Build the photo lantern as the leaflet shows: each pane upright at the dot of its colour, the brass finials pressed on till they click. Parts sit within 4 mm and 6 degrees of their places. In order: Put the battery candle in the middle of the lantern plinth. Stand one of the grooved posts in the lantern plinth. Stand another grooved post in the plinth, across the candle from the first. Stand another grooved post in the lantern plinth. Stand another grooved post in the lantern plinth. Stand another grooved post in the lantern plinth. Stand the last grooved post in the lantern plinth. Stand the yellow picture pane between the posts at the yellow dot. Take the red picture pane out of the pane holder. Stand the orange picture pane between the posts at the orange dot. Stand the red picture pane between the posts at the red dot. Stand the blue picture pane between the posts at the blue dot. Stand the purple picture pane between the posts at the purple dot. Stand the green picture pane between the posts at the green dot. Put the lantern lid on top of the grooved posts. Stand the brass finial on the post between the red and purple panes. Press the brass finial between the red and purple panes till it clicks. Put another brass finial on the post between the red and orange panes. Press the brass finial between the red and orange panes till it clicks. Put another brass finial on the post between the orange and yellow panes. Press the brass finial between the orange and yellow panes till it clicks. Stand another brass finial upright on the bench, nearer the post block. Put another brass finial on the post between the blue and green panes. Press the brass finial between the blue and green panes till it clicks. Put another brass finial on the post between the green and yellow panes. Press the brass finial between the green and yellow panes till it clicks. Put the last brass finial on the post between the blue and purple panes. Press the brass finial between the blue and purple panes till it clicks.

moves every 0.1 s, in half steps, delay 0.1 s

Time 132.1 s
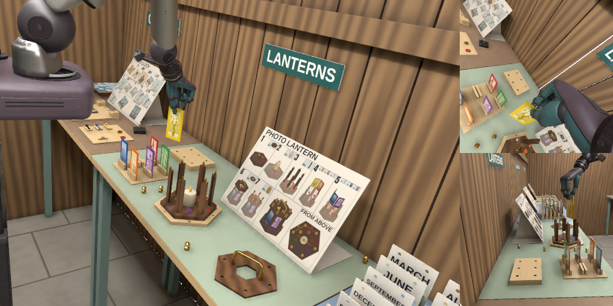C522 R473588547502600507535493593000t514540624i521553625m503551625r490540561l481535559e462464465

R571466437502454500500
R565484446504454500500
R560510454504454500500
R545548468502454500500
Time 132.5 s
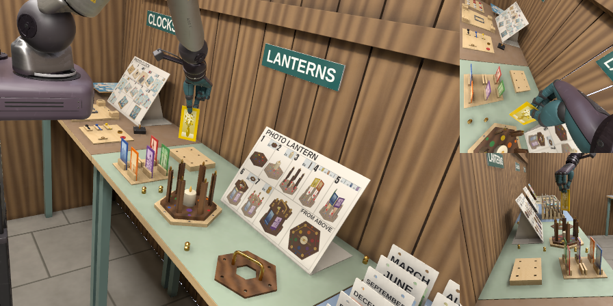C522 R486584535500600508504492600000t514540624i521553625m503551625r490540561l481535559e469480437

R526582481502456502500
R509592493500464502500
R500582498500478500500
R496552500500488500500
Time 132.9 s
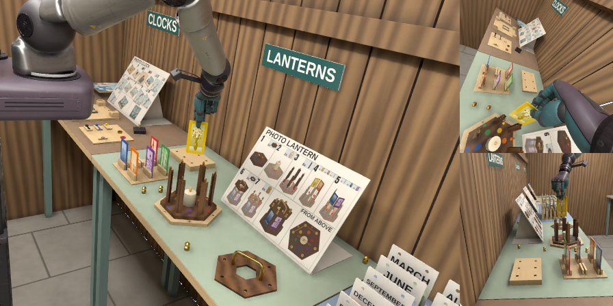C522 R490598533498600509482491598000t514540624i521553625m503551625r490540561l481535559e478500432

R494526501
hold
hold
hold
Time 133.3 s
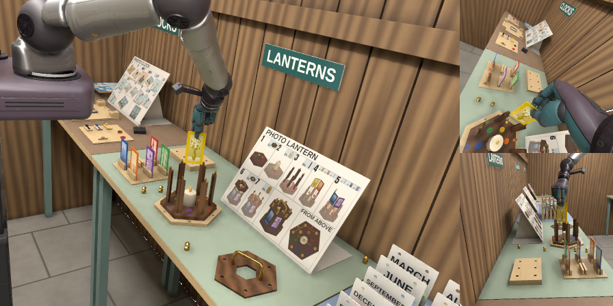C522 R490601533497600509480491598000t514540624i521553625m503551625r490540561l481535559e479503432

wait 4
R498498500
R496498502
hold
hold
hold
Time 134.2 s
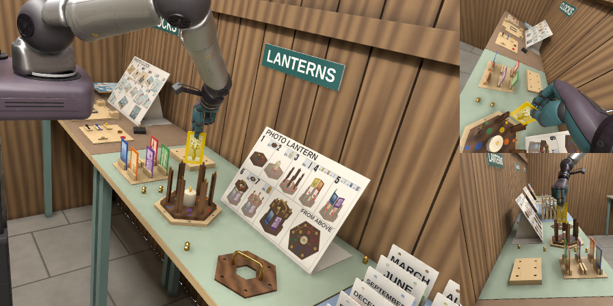C522 R490601534497600509480491598000t514540624i521553625m503551625r490540561l481535559e479503432

R498498500
R496498502500498498500
hold
hold
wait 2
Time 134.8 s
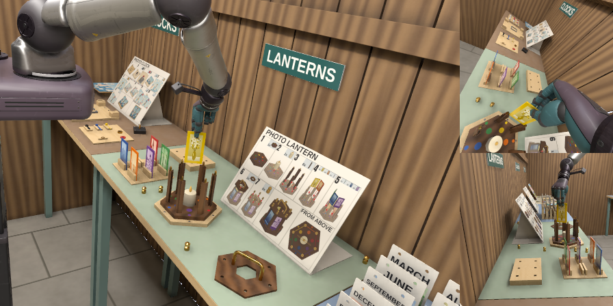C522 R489601534498600509479491597000t514540624i521553625m503551625r490540561l481535559e479503433

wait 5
R498500500
R498502500
R496504500
R496504500
R496504500
R498506500
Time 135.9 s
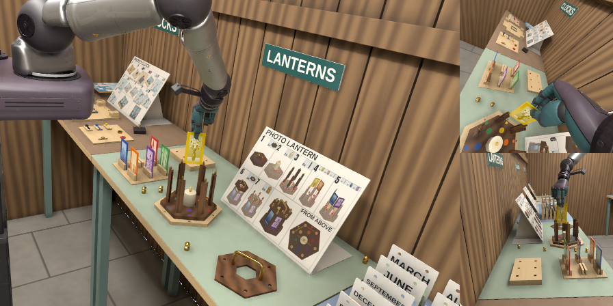C522 R489602534498600509479491597000t514540624i521553625m503551625r490540561l481535559e480503433

R498508498
R498506498
R498506498
hold
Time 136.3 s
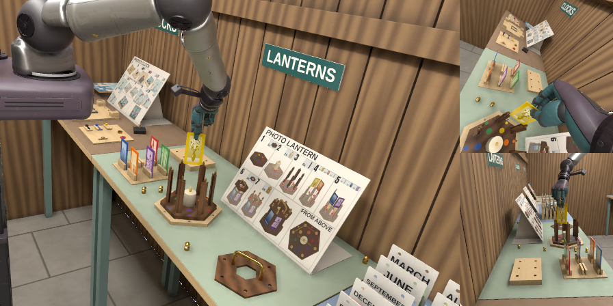C522 R489603534498600509479491597000t514540624i521553625m503551625r490540561l481535559e480504433

hold
R498500498
R498494498
R498490498
R498488500
hold
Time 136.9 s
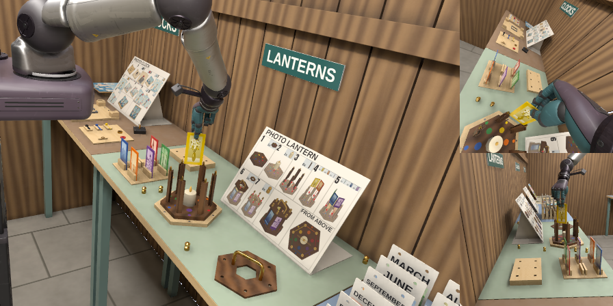C522 R489602534498600509479491597000t515540624i521553625m503552625r490540561l481535559e480503433

hold
hold
R498500498
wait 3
R498500500
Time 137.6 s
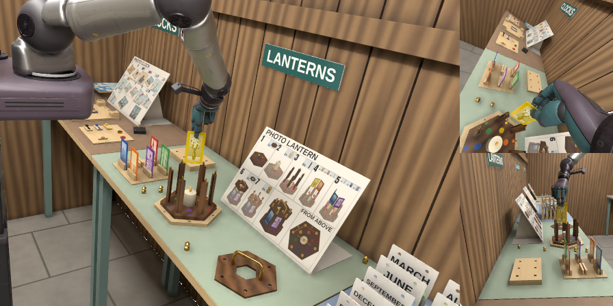C522 R489601534498600509479491597000t515540624i521553625m503551625r490540561l481535559e479503433

R498502500
R498504500
R498504498
R498504498
R498506498
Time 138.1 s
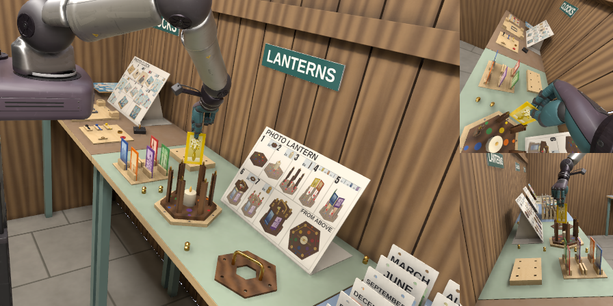C522 R489602534498600509479491597000t515540624i521553625m503552625r490540561l481535559e480504433

R498506500
R496506500
R496504500
hold
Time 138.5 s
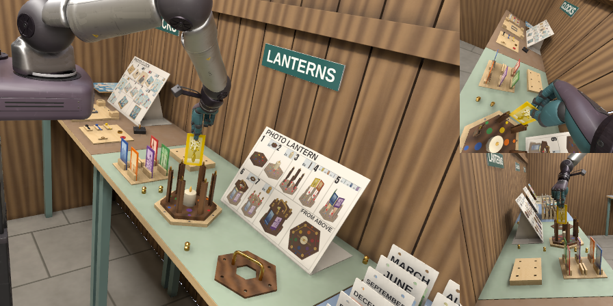C522 R489603534498600509479491597000t515540624i521553625m503551625r490540561l481535559e480504433

hold
hold
R500522498
R500548498502500502500
R500572498
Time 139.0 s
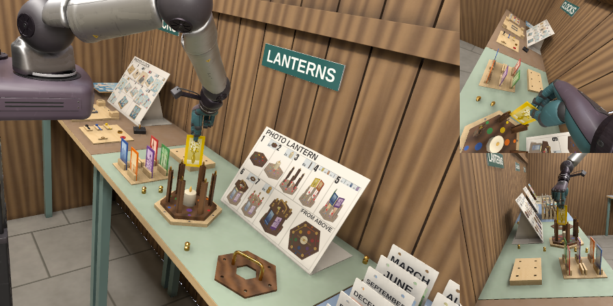C522 R489607534498600509479491597000t515540624i521553625m503551625r490540561l481535559e481507434

R500582498
R498586496
R498584498
R498576498
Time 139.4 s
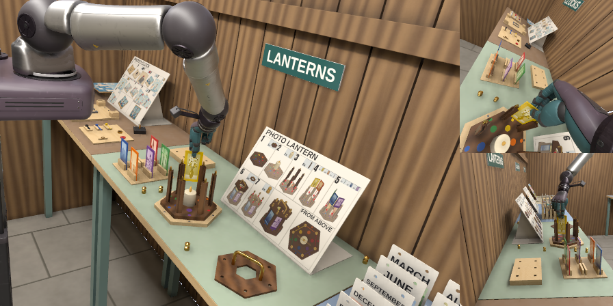C522 R489622534497599510480490597000t515540624i521553625m503551625r490540561l481535559e484519434

R498564500
R498540498
hold
R498504498
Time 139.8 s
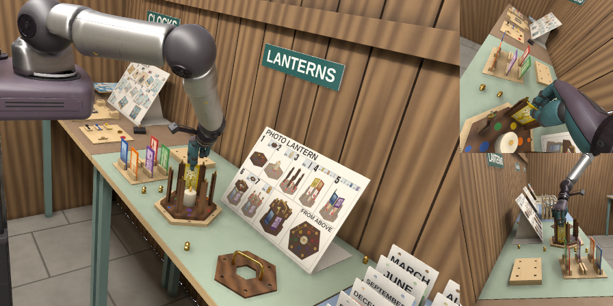C522 R489630534497599510479490597000t515540624i521553625m503551625r490540561l481535559e485526435

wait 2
Rt502514495i499493497m501494497l500500501
R498500500t500499500i500499500m500499500l500501500
Rt500498500i500502500m500502500l501500500
Rt500496500i500504500m499504500l501500500
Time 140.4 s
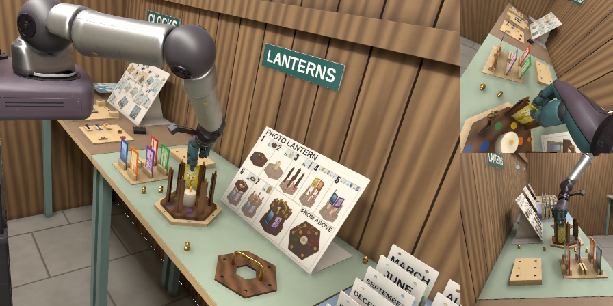C522 R489630534497599510479490597001t514538624i521554626m503553626r490541561l480536559e485526436

Rt500491500i500511500m499512500r500500501l500501500
Rt500486500i501514500m501515500r500500502
Rt501491500i502510500m502511500r500501503l499502502
Ri502504500m503505500r500500503l499502501
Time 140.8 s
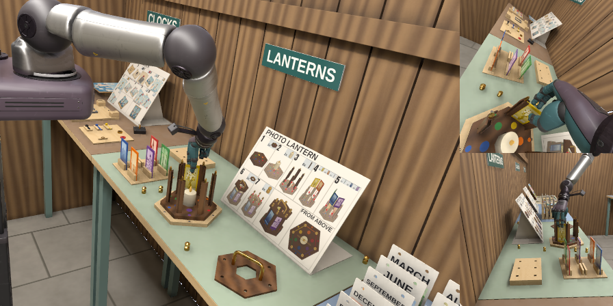C522 R489630534497599510480490597026t515526624i522567626m504567625r490541562l480537559e485526436

Rl500501500
Ri501500500r500500502l500501500
Rm501500500r500500502l500501500
hold
R498482500500502500500
R498456500500504500500
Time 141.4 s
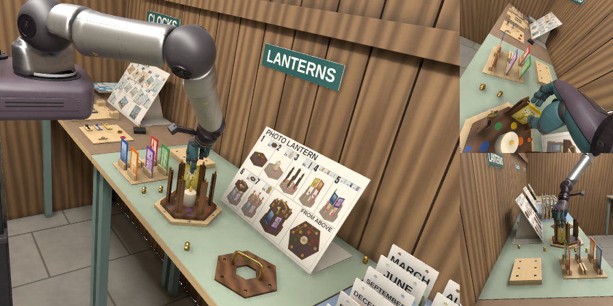C522 R489630534497599510480490597027t515526624i523567626m506567625r490541566l479539560e485526436

R491426511500514500500
R477404530500528500500
R459402556500540500500
R441416580498546500500
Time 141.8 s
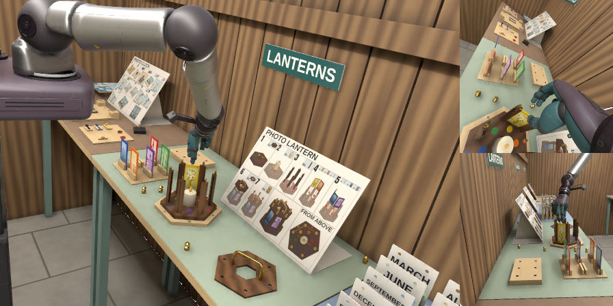C522 R488617537498600510490490599027t515526624i523567626m506567625r490541566l479539560e484508441

R429440597498548500500
R422458608498548498500
R422472612498548498500
R422480612498548498500e420428716
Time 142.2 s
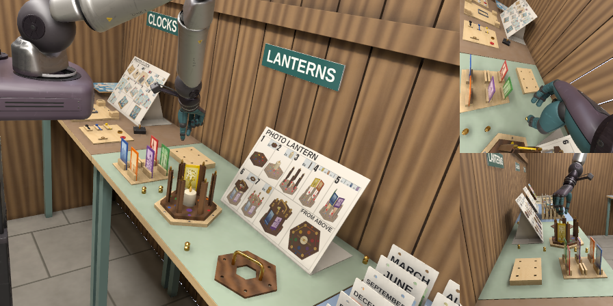C522 R476607554500600509518492598027t515526624i523567626m506567625r490541566l479539560e478484476

R422488612498548498500e406452700
R420494610498548498500
R420504610498546498500
R420518610498546498500
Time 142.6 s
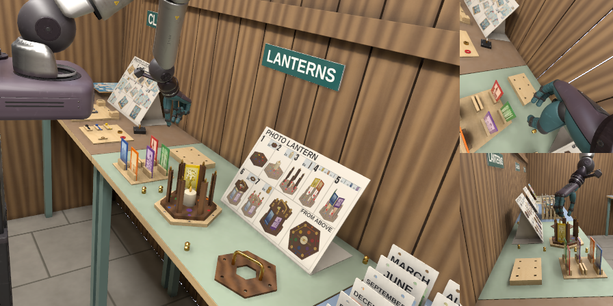C522 R463606573502600507546493589027t515526624i523567626m506567625r490541566l479539560e461477509

R427540603498548498500
R436568588498548500500e423574628
R450594563498544500500
R469612535498540500500
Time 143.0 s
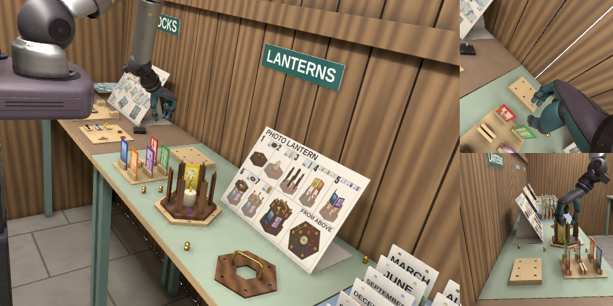C522 R451613591504600505569493572027t515526624i523567626m506567625r490541566l479539560e447487532

R485606513498530500500
R494590503
R498562498
hold
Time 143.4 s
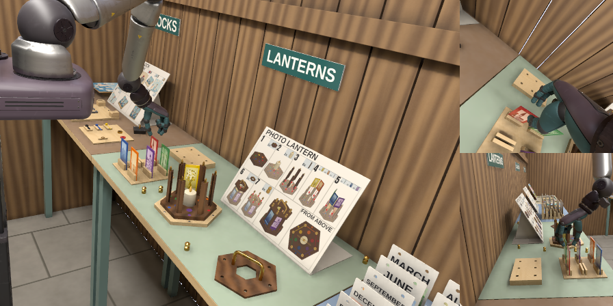C522 R448632594505600503580494560027t515526624i523567626m506567625r490541566l479539560e445502540

R498512496
hold
hold
hold
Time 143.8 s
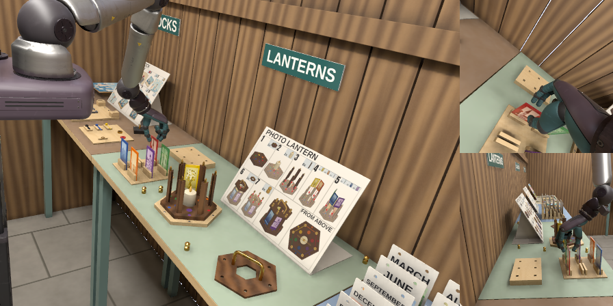C522 R448634594505600503580494560027t515526624i523567626m506567625r490541566l479539560e445504541

hold
hold
hold
R502496496
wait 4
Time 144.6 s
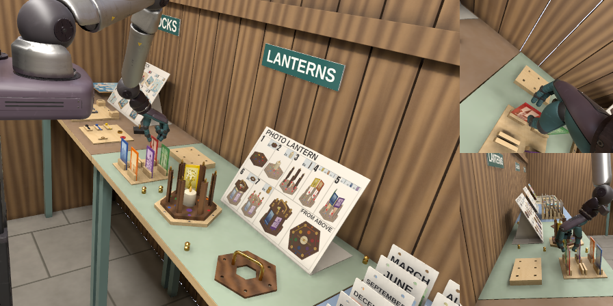C522 R448634594505600503580494560027t515526624i523567626m506567625r490541566l479539560e445504541

R502502498t500504500i500494500m500495500
R504504498
Ri500494500m500494500
Rt500504501i500494500m500494500
Ri500494500m500494500
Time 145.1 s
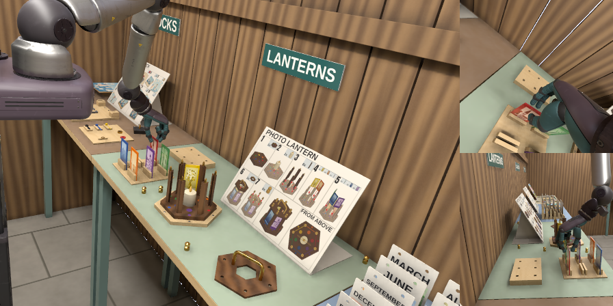C522 R449634594505600503580494560014t515531625i524559626m506560626r490541566l479539560e445504541

Rt500504500i500494500m500494500
Rt500506500i500493500m500494500
Rt499507500i500494500m500494500
hold
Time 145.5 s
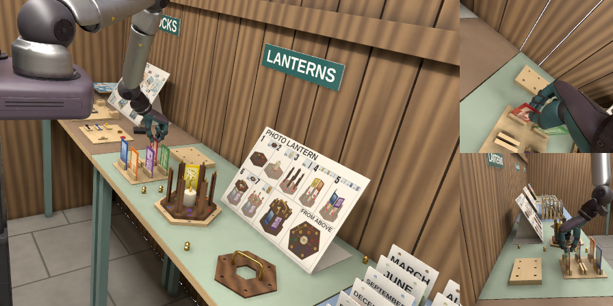C522 R449634594505600503580494560001t515537625i524553626m506553626r490541566l479539560e445504541

Rt500505499
Rt501512496i498492497m499495497r500500499l500500499
Rt503522491i497488495m499490494r500500497l501500497
Rt504529486i496484493m499486491
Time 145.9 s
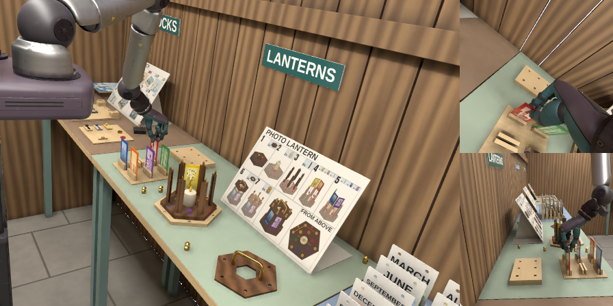C522 R449634594505600503580494560000t515538625i524551626m506552625r490541565l479539559e445504541

Rm499487492r500500497l501501497
Rt503529486i494484493m499486492r499500497l501500497
Rm501487493
Ri494489495l502498501
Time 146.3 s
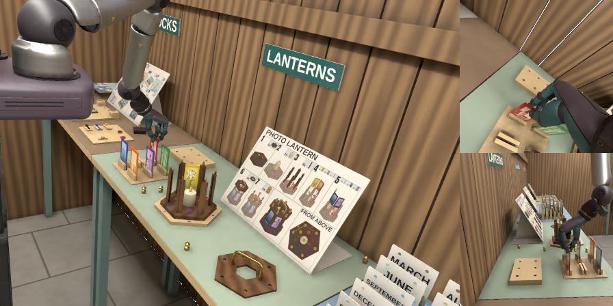C522 R449634594505600503580494560000t516539624i525550626m507551625r490540561l479539555e445504541

Rt502529487
Rl501499502
Rl501499503
Rt502528487
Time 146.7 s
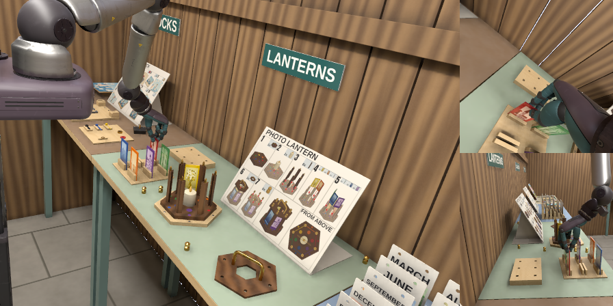C522 R449634594505600503580494560000t516539624i526551626m507551625r490541561l481536558e445504541

Rm498486492l502499502
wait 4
R500470496
R500438496
R500402498
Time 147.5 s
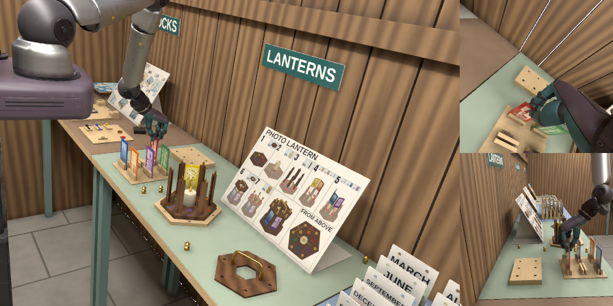C522 R449630594505600503580494560000t516539624i526551626m507551625r490541561l481536558e445501540

R498384496
R498390498
R498412496
R500446496
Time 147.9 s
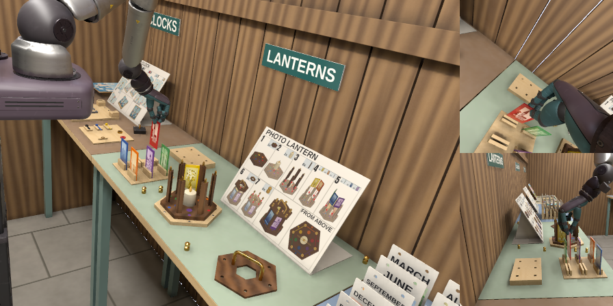C522 R449612594505600504580494560000t514539624i525551626m508552626r490541561l481536558e442485533

hold
R500492498
hold
hold
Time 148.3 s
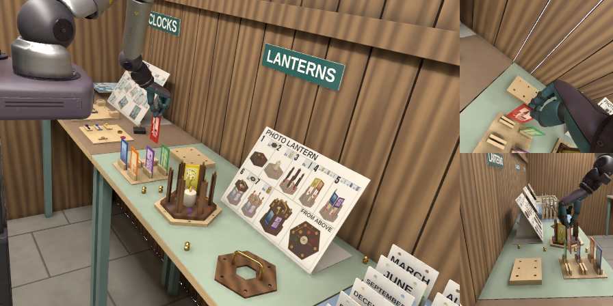C522 R449609594505600503580494560000t514539624i525551626m508552626r490541561l481536558e442483532

R510482481504508496500e505492491
R523468462505518493500
R542462434507528489500
R554466413507534487500
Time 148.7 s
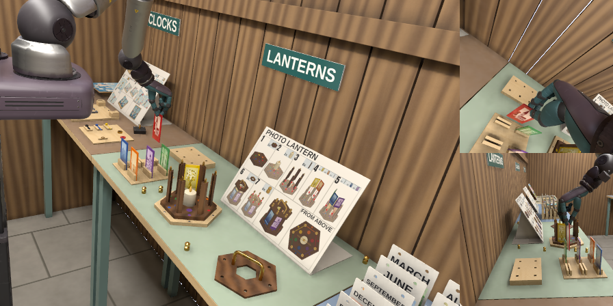C522 R453605589508600505584490553000t514539624i525551626m508552626r490541561l481536558e443480529

R565470398507536487500
R568472393505538487500
R570472391505540487500
R570472391503540490500
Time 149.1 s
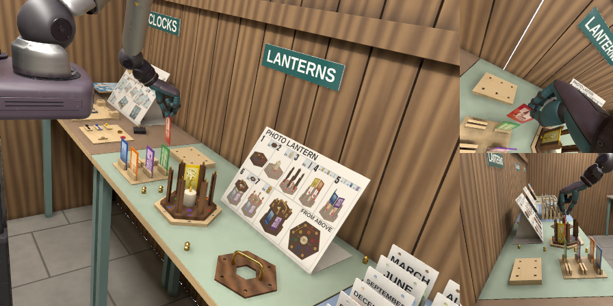C522 R465600571517598506593482532000t514539624i525551626m508552626r490541561l481536558e444474523

R570472391501540492500
R572470393499540494500
R570472393500540496500
R572472393500538498500
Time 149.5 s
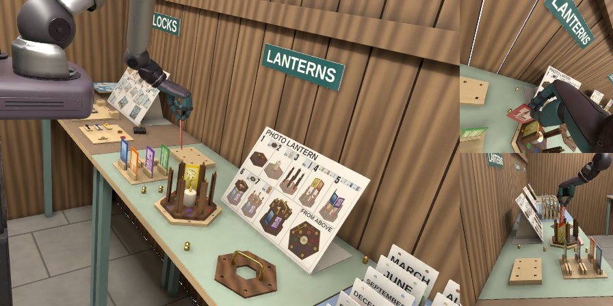C522 R477596553522598502597478509000t514539624i525551626m508552626r490541561l481536558e446469516

R572472393500538502500
R572472391501540506500
R572472393501540508500
R574476393501540510500
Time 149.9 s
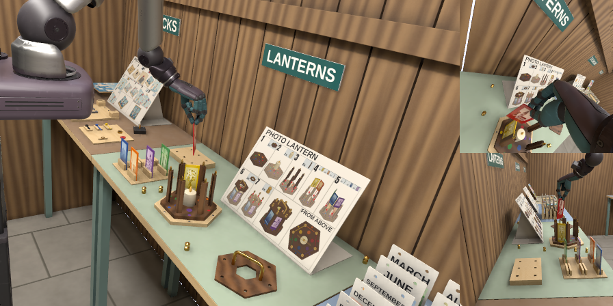C522 R490591535519598498597480486000t514539624i525551626m508552626r490541561l481536558e448464506

R574486391501540512500e522484438
R572500393503538512500
R564524406505536514500
R551548425505532512500
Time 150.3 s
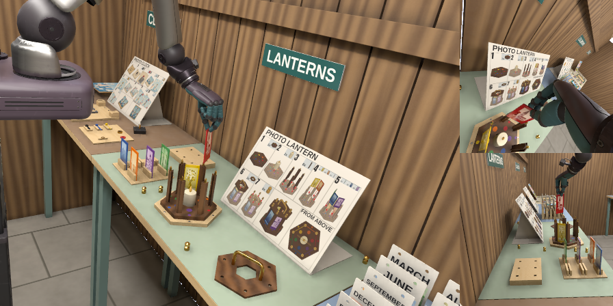C522 R503592515510599496592489462000t514539624i525551626m508552626r490541561l481536558e452462496

R532560455503524510500
R514558477
R501538492500506502500
hold
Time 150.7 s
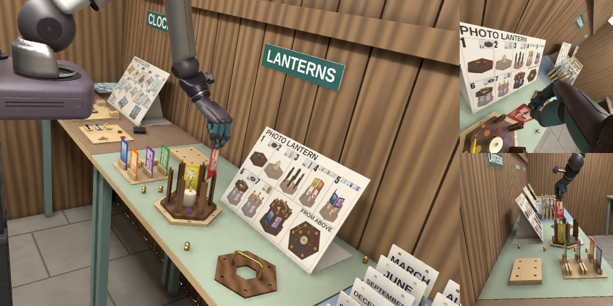C522 R506601511506600496588492454000t514539624i525551626m508552626r490541561l481536558e460469497

hold
hold
hold
hold
hold
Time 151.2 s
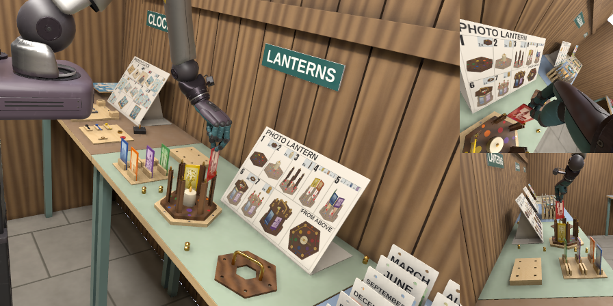C522 R506601511507600496588492454000t514539624i525551626m508552626r490541561l481536558e460469498

R498506498
R498510500500502500500
R498512500
R498512498
R496516498
R496518498
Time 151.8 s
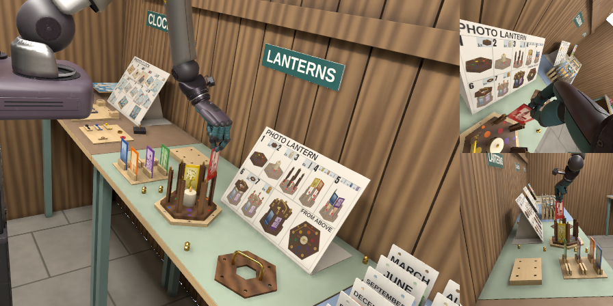C522 R507601511507600496588492453000t514540624i525551626m508552625r490541561l481536558e460469498

R496520498
R496522498
hold
R498518498
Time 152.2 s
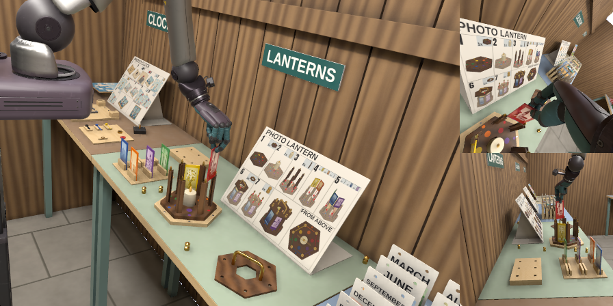C522 R506603511507600496588492453000t513540624i525551626m508552626r490541561l481536558e461471499

hold
hold
hold
hold
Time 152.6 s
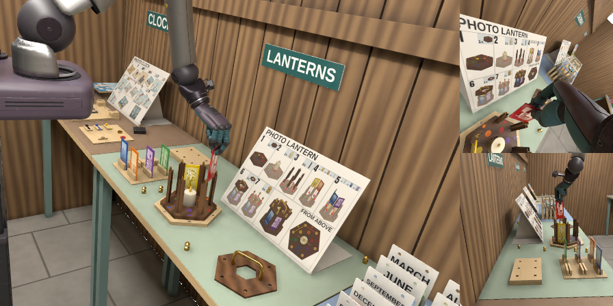C522 R506604511507600496588492453000t512540624i525551626m508553626r490541561l481536558e462471499

hold
hold
hold
R498526496502500500500
R498552496
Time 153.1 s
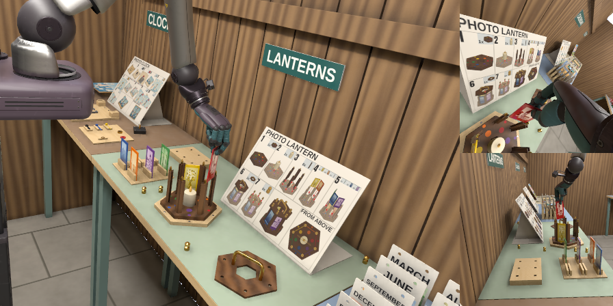C522 R507604512507600496588492453000t512540624i525551626m508553626r490541561l481536558e462472499

R495578494
R495590494
R495596492
R493596491
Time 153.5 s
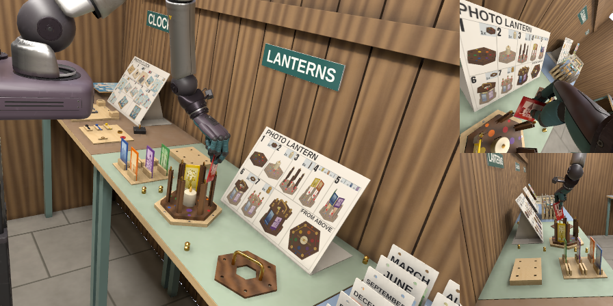C522 R507617512507600497588492453000t514540624i525551626m508553626r490541561l481536558e468482504

R493586491
R493576491
R495556492l500498502
R497536494
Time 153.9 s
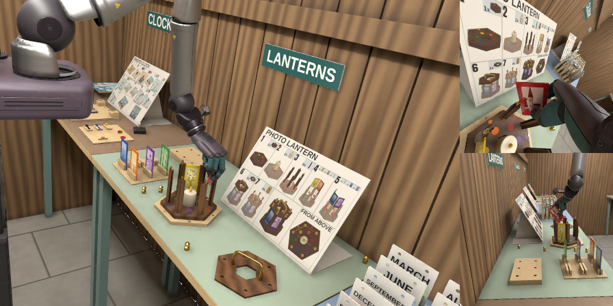C522 R507627511507600497588492453000t513541624i525551626m508553626r490541561l481536559e473493508

Rm497487493
R498502500502500500500
Rt507526488
hold
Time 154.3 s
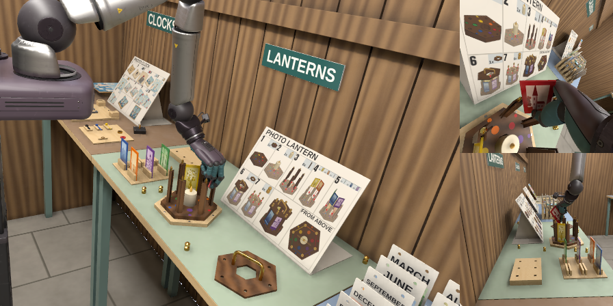C522 R506631511507600497588493452000t511541623i525550625m507554627r490541561l480534560e474495508

hold
Rt504514495i498494498m499493497
Rt501500500i500499500m500499500l500501500
Rt500498500i500502500m500502500l500501500
Rt500496500i501507501m500504500l501500500
